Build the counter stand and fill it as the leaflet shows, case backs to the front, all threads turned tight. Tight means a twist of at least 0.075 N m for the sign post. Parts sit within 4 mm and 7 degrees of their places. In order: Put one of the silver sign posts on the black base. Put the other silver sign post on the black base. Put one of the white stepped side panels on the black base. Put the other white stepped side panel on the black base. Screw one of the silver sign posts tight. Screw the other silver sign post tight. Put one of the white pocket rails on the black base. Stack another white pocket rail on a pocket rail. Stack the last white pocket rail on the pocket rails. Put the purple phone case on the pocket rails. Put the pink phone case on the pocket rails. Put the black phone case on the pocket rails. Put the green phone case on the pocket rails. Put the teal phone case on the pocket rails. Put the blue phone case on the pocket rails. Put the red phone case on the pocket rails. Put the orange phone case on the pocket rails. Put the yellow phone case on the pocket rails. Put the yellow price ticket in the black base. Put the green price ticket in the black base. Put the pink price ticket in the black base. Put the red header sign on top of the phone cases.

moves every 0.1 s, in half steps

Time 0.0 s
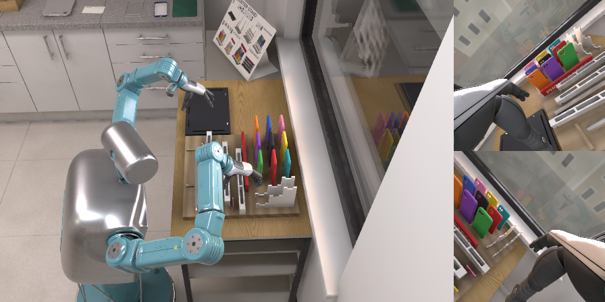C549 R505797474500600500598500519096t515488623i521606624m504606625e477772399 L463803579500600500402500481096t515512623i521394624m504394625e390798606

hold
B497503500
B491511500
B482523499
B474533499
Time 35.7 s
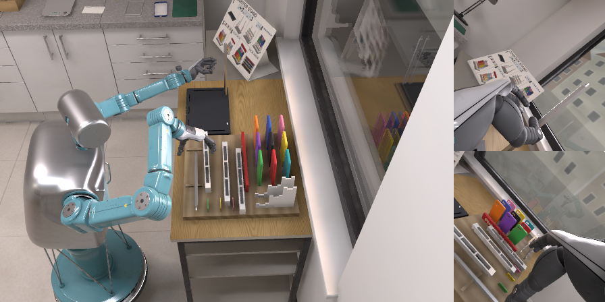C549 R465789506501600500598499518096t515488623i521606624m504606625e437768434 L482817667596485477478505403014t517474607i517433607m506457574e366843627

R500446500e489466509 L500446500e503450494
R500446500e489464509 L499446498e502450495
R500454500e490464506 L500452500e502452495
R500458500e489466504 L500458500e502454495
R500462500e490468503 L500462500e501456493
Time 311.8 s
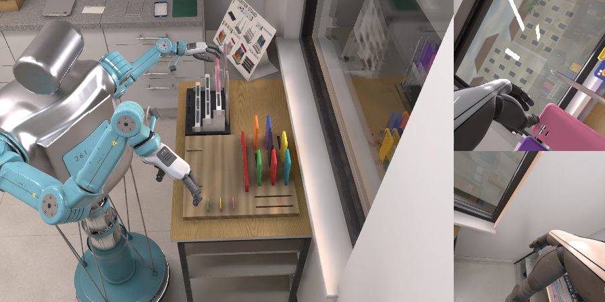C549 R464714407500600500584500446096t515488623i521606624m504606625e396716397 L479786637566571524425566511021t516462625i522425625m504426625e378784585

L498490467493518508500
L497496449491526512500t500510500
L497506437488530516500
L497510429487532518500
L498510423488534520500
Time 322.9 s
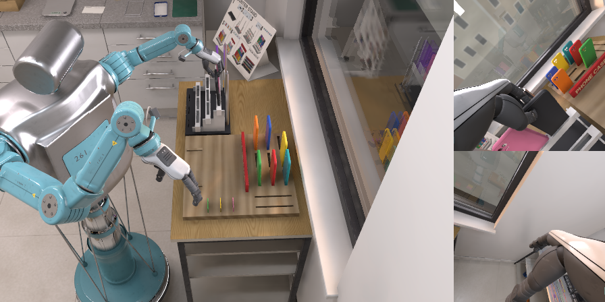C549 R463714407500600500584500446096t515488623i521606624m504606625e396716397 L480791616509600500401509507000t517455621i522443623m504445624e387767604

L503508521487502501500
L499514514494500497500
L497520506500500496500
L496516500503500496500
hold
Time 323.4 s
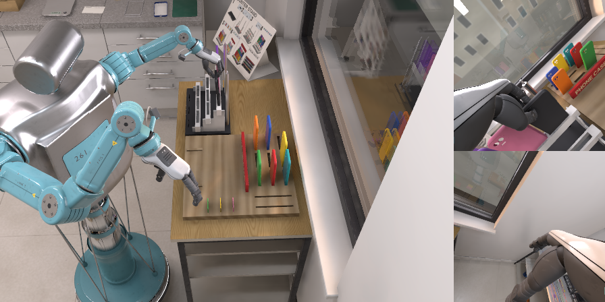C549 R463714407500600500584500446096t515488623i521606624m504606625e396716397 L480795619511599495401511508000t517455621i522443623m504445624e387769603

hold
hold
Lt499505502i499497500m500497500
Lm501497500
Lt498505502m501497500
Lt499504502i499497500m501497500
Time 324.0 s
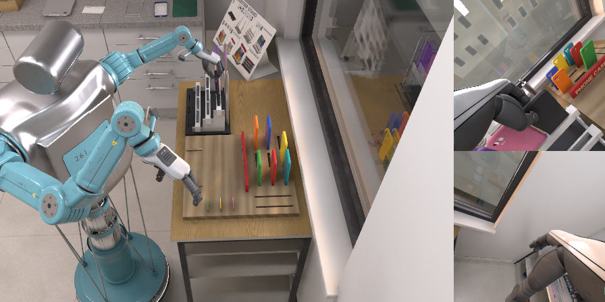C549 R464714407500600500584500446096t515488623i521606624m504606625e396716397 L480795619511599495401511508003t516459623i521440623m504442624e387769602

Lt499503502i500497500m500497500
Lt500502501i500496501m500497500
Li500495501m500497500
Li500494502m500496501
Li500494501m500496501
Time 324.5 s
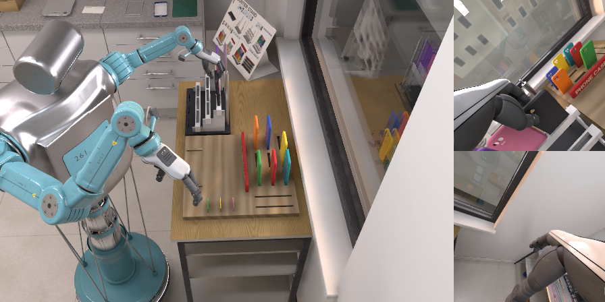C549 R464714407500600500584500446096t515488623i521606624m504606625e396716397 L480795619511599495401511508012t515463625i521434624m505437624e387769602

Li500495501m500496501
Li500496500m500496500
Li500496500m500496500
Li500496500m500496500
L499498503500500491500m500495501
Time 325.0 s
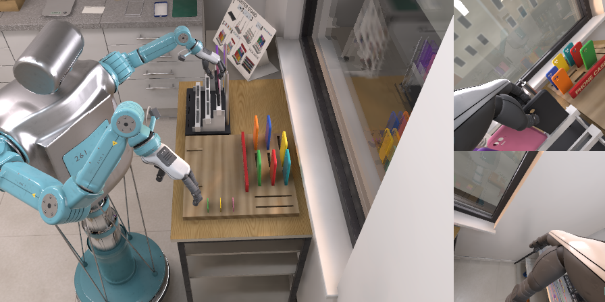C549 R464714407500600500584500446096t515488623i521606624m504606625e396716397 L480795619511599495401511508019t515463625i521427625m504431624e387769602

L498494501501500477500m500495501
L498490501501500465500
L496490500501500461500
L497490499499500462500t500499500
L500490500499500462500
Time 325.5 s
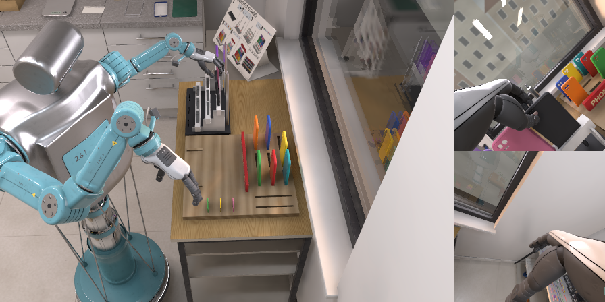C549 R463714407500600500584500446096t515488623i521606624m504606625e396716397 L480792619538592496408538508022t515463625i521425625m504426625e381778593

L503490501501500461500
L507494501502498462500
L512496500501500465500
L517500502500500470500
L516502500500500479500
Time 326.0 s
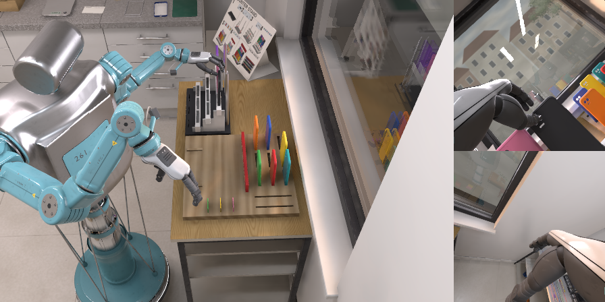C549 R464714407500600500584500446096t515488623i521606624m504606625e396716397 L484790619566575497425566508021t515462625i521425625m504426625e382788581

hold
L497500499
L487498501
L482496501
L484496500
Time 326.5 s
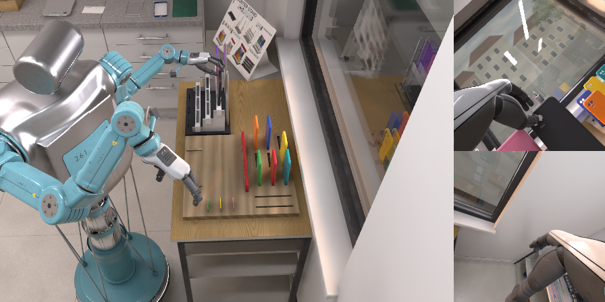C549 R464714407500600500584500446096t515488623i521606624m504606625e396716397 L483790619568573497428568508021t515462625i521425625m504426625e382789579

L486494499
L490492499
L493486499
L496478500
L497478499
